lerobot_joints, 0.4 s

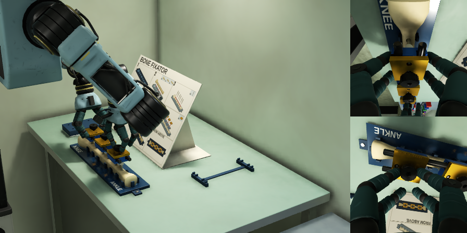R joints 38 24 -80 111 -143 92 158, 316 -17 111, 7 2 -100, -23 97 0, 22, tips 19 -19 131, 19 19 131, -19 14 130, -19 -12 129. L joints 31 66 -77 122 -122 51 56, 298 169 85, 1 -34 -94, 100 1 1, 47, tips 19 32 131, 19 -31 130, -19 -31 130, -19 32 131. Torso joints 908. Base. Camera -315 -1367 795, 48 79 -37, 85 -52 0
{"right_j1.pos": 37.9, "right_j2.pos": 23.7, "right_j3.pos": -80.4, "right_j4.pos": 111.3, "right_j5.pos": -142.8, "right_j6.pos": 92.0, "right_j7.pos": 158.0, "right_grip.pos": 19, "right_thumb_x.pos": 18.8, "right_thumb_y.pos": -18.7, "right_thumb_z.pos": 131.3, "right_index_x.pos": 18.6, "right_index_y.pos": 19.1, "right_index_z.pos": 131.3, "right_middle_x.pos": -18.6, "right_middle_y.pos": 13.6, "right_middle_z.pos": 129.5, "right_ring_x.pos": -18.6, "right_ring_y.pos": -12.2, "right_ring_z.pos": 129.4, "left_j1.pos": 30.8, "left_j2.pos": 66.3, "left_j3.pos": -76.9, "left_j4.pos": 122.1, "left_j5.pos": -122.0, "left_j6.pos": 51.2, "left_j7.pos": 56.2, "left_grip.pos": 42, "left_thumb_x.pos": 18.5, "left_thumb_y.pos": 32.2, "left_thumb_z.pos": 130.7, "left_index_x.pos": 18.6, "left_index_y.pos": -30.7, "left_index_z.pos": 130.5, "left_middle_x.pos": -18.6, "left_middle_y.pos": -30.9, "left_middle_z.pos": 130.5, "left_ring_x.pos": -18.6, "left_ring_y.pos": 32.0, "left_ring_z.pos": 131.0, "t1.pos": 908.1, "forward.pos": 0.0, "left.pos": 0.0, "turn_left.pos": 0.0}

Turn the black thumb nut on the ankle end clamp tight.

{"right_j1.pos": 36.8, "right_j2.pos": 23.4, "right_j3.pos": -79.7, "right_j4.pos": 111.3, "right_j5.pos": -144.3, "right_j6.pos": 93.3, "right_j7.pos": 162.9, "right_grip.pos": 6, "right_thumb_x.pos": 19.1, "right_thumb_y.pos": -14.6, "right_thumb_z.pos": 130.3, "right_index_x.pos": 18.6, "right_index_y.pos": 12.9, "right_index_z.pos": 129.3, "right_middle_x.pos": -18.6, "right_middle_y.pos": 13.5, "right_middle_z.pos": 129.3, "right_ring_x.pos": -18.6, "right_ring_y.pos": -12.0, "right_ring_z.pos": 129.3, "left_j1.pos": 30.8, "left_j2.pos": 66.3, "left_j3.pos": -76.9, "left_j4.pos": 122.2, "left_j5.pos": -122.0, "left_j6.pos": 51.3, "left_j7.pos": 56.3, "left_grip.pos": 28, "left_thumb_x.pos": 18.5, "left_thumb_y.pos": 22.3, "left_thumb_z.pos": 128.9, "left_index_x.pos": 18.6, "left_index_y.pos": -14.7, "left_index_z.pos": 126.5, "left_middle_x.pos": -18.6, "left_middle_y.pos": -14.8, "left_middle_z.pos": 126.5, "left_ring_x.pos": -18.6, "left_ring_y.pos": 15.2, "left_ring_z.pos": 127.1, "t1.pos": 908.1, "forward.pos": 0.0, "left.pos": 0.0, "turn_left.pos": 0.0}
